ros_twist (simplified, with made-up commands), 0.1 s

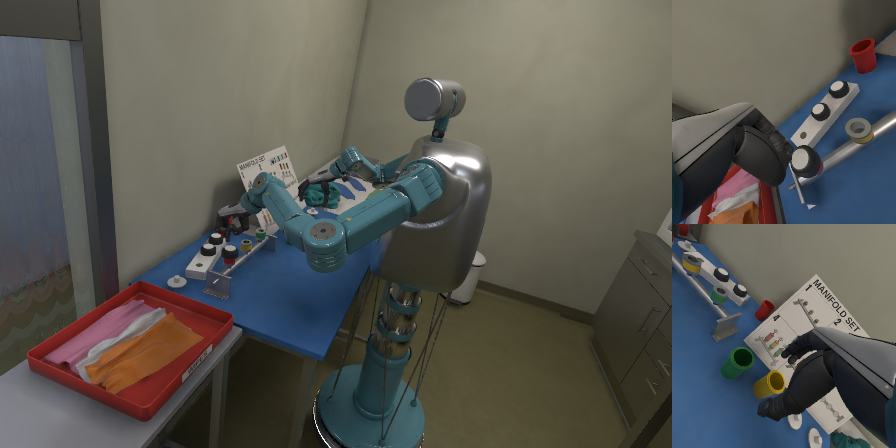R 433 -114 168, 5 1 -100, 98 17 5, 75, tips 15 2 124, 21 92 125, 4 92 125. L 529 310 156, 1 1 -100, -100 -7 -1, 0, tips 24 -47 82, 16 -54 126, 6 -44 76. Base. Camera 3 1214 724, 22 -88 -41, -93 -31 17

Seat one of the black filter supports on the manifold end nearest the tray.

right_twist: {linear: {x: 0.000, y: 0.000, z: 0.000}, angular: {x: 0.00, y: 0.00, z: 0.00}}
right_gripper: {position: 0.075}
right_thumb: {thumb_x: 0.000, thumb_y: 0.000, thumb_z: 0.000}
right_index: {index_x: 0.000, index_y: 0.000, index_z: 0.000}
right_middle: {middle_x: 0.000, middle_y: 0.000, middle_z: 0.000}
left_twist: {linear: {x: 0.000, y: 0.000, z: 0.000}, angular: {x: 0.00, y: 0.00, z: 0.00}}
left_gripper: {position: 0.000}
left_thumb: {thumb_x: -0.026, thumb_y: 0.034, thumb_z: -0.016}
left_index: {index_x: 0.002, index_y: 0.040, index_z: -0.012}
left_middle: {middle_x: 0.000, middle_y: 0.000, middle_z: 0.000}
cmd_vel: {linear: {x: 0.000, y: 0.000}, angular: {z: 0.00}}
